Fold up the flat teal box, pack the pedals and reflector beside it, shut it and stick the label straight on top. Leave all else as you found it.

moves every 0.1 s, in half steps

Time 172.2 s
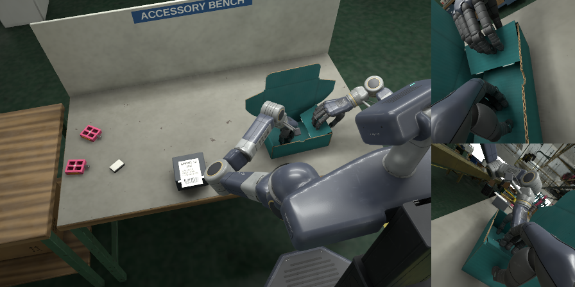C552 R588775479463592487411461477039t515521623i521574624m504577625r488573621l473575609e669751431 L552787474489599491425485435024t515473624i521434625m504433625r488433621l472431609e488742405

R500512500500496492500r500499500l500498500 Li500477502
Rt500504500m500498500r500498500
Rt500504500i500497500m500498500l500498500 Lm500499501
Rm500498500r500498500l500498500 Li500476502
R497502500t500504499i500497499m500498500r500498500l500498500
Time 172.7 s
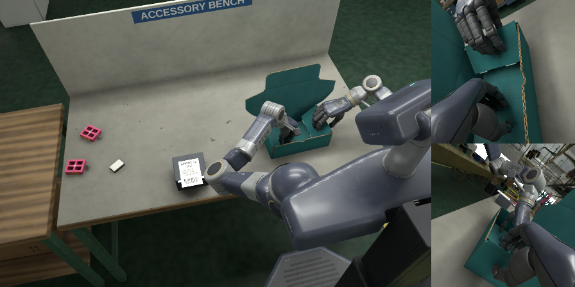C552 R589776479465593487410463476035t515523624i521572625m504574625r488571621l473572609e669750432 L552787474489599491425485435023t515473624i521434625m504434626r488433621l472431609e488742405

Rt500505499m500498500r500498500l500498500
Ri500497500 Lm499499501
R500504500497500500500
R500510500496498496500 Li500475502
R500514503494496492500 Lm500498500
R500516503492496490500t500504500i500497499m500499500l500499500 Li501475502
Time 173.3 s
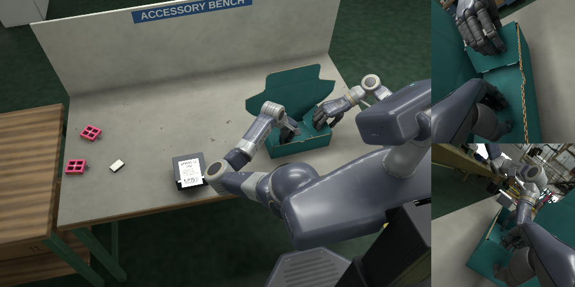C552 R589777479467593485410465475032t515525623i521571625m504573625r488569621l473571609e668748434 L552787474489599491425485435023t515473624i521434625m504434626r488433621l472431609e488742405

R503516503492498490500t500504500e498484517
R503516503494498489500t500505500i500497500m500498500r500499500
R503516503494496489500t500506499i500496500m500498500l500498500 Li501475502
R504514504492496490500t500506499i500495500m500498500
R504514504492496490500t500507499i500493499m500497500l500497500
